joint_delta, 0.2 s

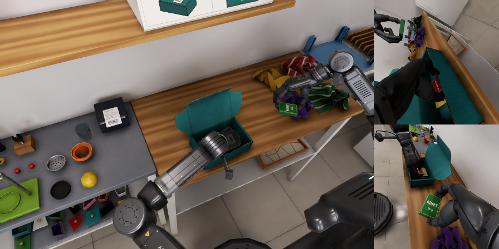R joints 86 61 -50 86 109 -90 -17, 495 -310 151, -19 16 -97, 64 76 0, 64, tips 15 7 124, 24 85 125, 7 86 125, -10 43 56, -22 42 51. L joints 85 26 -75 106 68 -60 -19, 501 -44 32, 44 0 -90, 1 100 0, 60, tips 15 -9 125, 24 -84 125, 6 -85 126, -10 -40 65, -22 -39 58. Torso joints 203. Base. Camera 135 305 833, 53 -27 -81, -44 -90 1

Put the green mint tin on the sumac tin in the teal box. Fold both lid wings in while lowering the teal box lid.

R500500500500500500500485t503535494i499483498m499483497r500500500l500500500 L510499506500511492500501t500500500i500501500m500501500r500500500l501500501 B500500500
